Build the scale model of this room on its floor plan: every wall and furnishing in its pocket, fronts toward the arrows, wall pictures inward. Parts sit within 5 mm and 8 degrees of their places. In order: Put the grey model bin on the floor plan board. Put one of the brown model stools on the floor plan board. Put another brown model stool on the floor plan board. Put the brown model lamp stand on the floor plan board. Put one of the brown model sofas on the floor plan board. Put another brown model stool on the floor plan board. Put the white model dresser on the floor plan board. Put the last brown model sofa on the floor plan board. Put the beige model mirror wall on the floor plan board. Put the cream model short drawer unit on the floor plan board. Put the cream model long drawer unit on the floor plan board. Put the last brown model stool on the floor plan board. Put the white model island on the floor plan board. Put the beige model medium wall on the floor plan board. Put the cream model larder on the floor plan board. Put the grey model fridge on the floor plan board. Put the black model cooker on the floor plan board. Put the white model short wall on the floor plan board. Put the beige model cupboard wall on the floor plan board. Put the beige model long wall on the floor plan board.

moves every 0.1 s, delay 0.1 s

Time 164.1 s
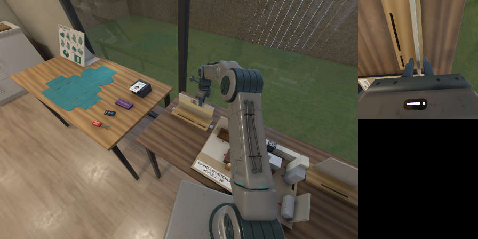C551 R536665415501600500554500584023e544567337

R500511500
R500506499
hold
hold
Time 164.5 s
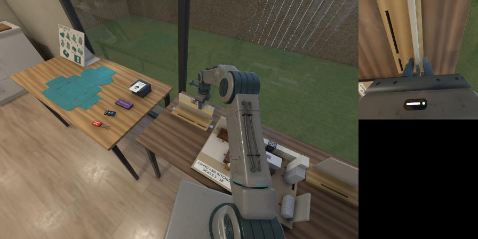C551 R536671415501600500554500584023e544570338

R500500500500500500477
hold
hold
hold
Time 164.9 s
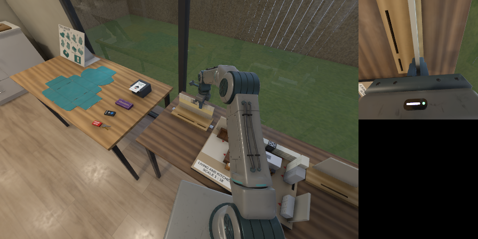C551 R536671415501600500554500584008e544570338

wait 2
R500493500
R500485500
R502477499
R505473497
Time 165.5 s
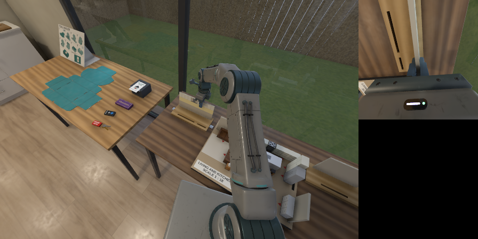C551 R536666415501600500554499584008e544567337

R515470491e505477486
R526469483
R539467475
R549467470
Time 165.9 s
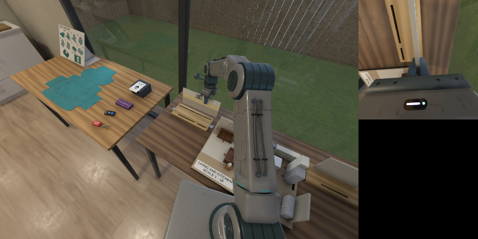C551 R546653408501600500554499584008e549555329

R553467467
R552468467
R552470467
R552473467
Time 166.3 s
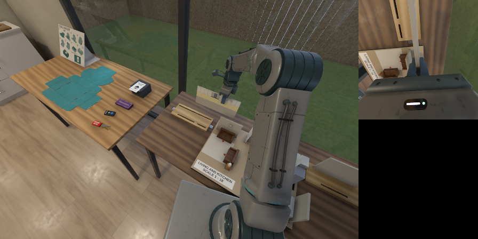C551 R568640394501600500554499584008e559542316

R553477467
R553481468
R553486468
R552491467
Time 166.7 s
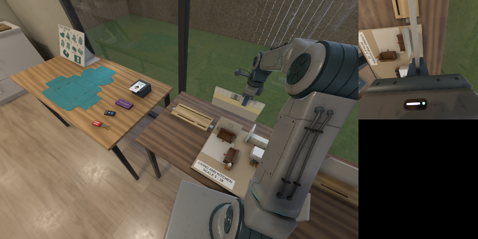C551 R590632380501600500554500584008e566536304

R552495467
R553498467
R553501468
R552504468
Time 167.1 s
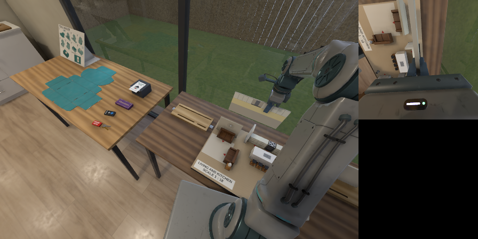C551 R613631366501600500554500584008e574534297

R552505468
R552506467
R550506469
R545506472
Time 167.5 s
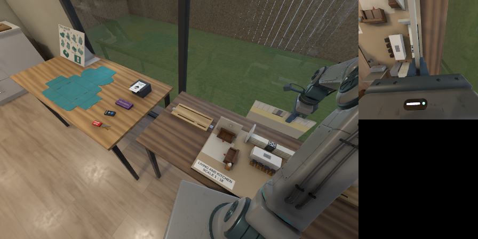C551 R634633353500600499554500584008e583535293

R532505480
R520504487
R509502494
hold
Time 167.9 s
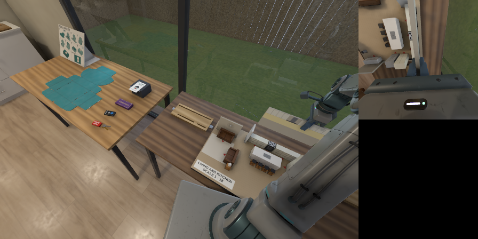C551 R644635346501600499554500584008e588537291

hold
hold
R500504500
R500511500
R500521500
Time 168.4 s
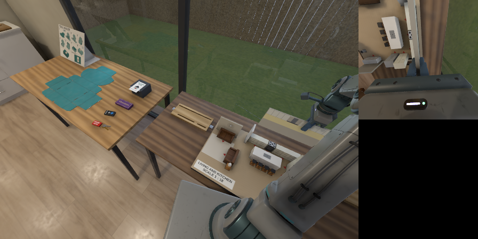C551 R644638346501600499554500584008e588538292

R500529500
R499539500e509513513
R499545500
R500543500
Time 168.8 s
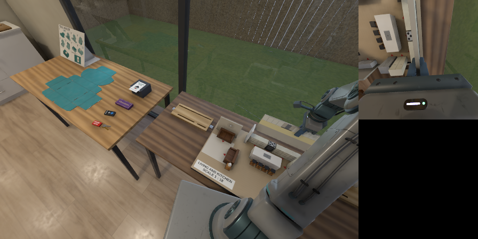C551 R644653346501600499554500584008e592543297

R500535500
R500527500
R499521500
R499515500
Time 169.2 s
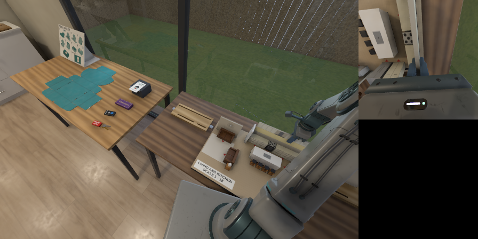C551 R644666346501600499554500584008e597549301

R500510500
R500507500
R500505500
hold
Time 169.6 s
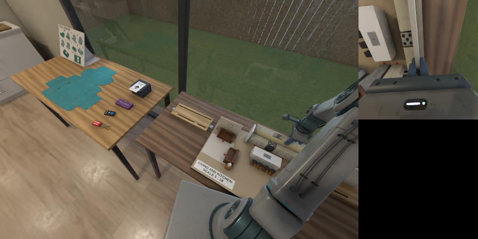C551 R644670346501600499554500584008e598550302

hold
R500500500500500500510
R500500500500500500506
hold
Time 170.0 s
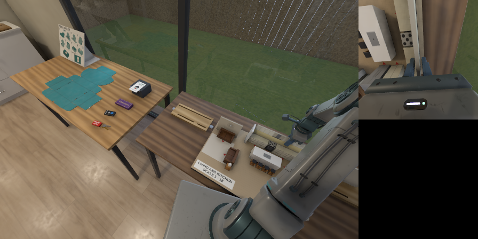C551 R644670346501600499554500584013e598551302

hold
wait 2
R500490500
R500480500
R500471500
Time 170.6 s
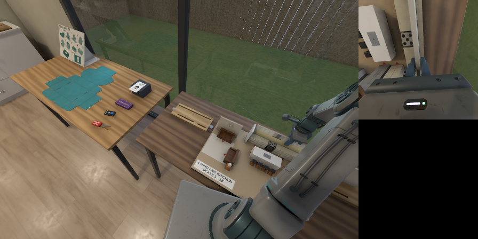C551 R644667346501600499554500584014e597549300

R500468500
R501468499
R505471496
R515479489
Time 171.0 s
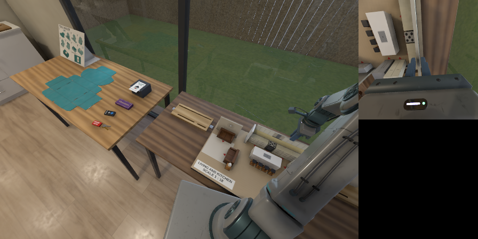C551 R644656346501600499554500584014e594544297

R528487481
R541495472
R549500465500500500508
R553506462
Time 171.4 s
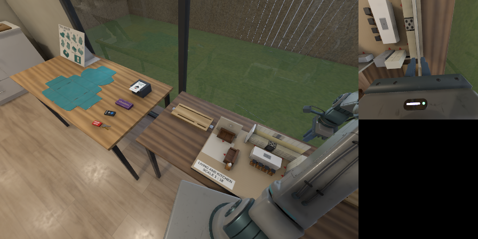C551 R658649337501600499554500584014e600545291

R554509462500500500509
R551510465
R546511468
R534510476
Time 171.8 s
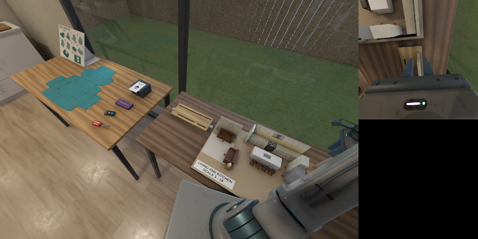C551 R679653321500600499554501584024e612554285

R521508485
R509504494
hold
hold
